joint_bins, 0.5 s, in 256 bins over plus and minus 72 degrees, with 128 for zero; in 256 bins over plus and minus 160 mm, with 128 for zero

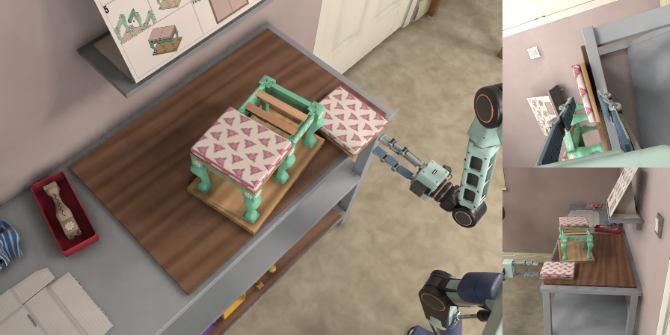R joints 42 84 -4 117 -35 -110 82, 488 -248 809, 98 -17 0, 0 1 -100, 52. Torso joints 369. Base. Camera 373 614 1966, 28 -44 -85, -82 -57 2

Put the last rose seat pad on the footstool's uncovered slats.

133 127 135 125 125 136 123 96 127 128 128 128
